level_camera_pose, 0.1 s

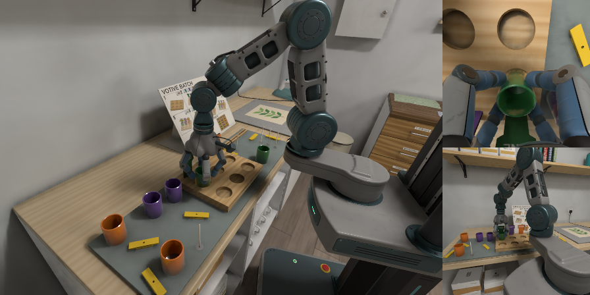R -40 443 563, -1 100 1, -98 0 -22, 47, tips 0 -32 157, 32 0 157, 0 33 157, -33 0 157. Camera 520, 2 52 86, 100 -5 0
R490611391499600501402500478047t500500500i500500500m500500500r500500500

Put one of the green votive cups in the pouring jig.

R490611391499600501402500478032t500510497i486502495m500484494r515502495
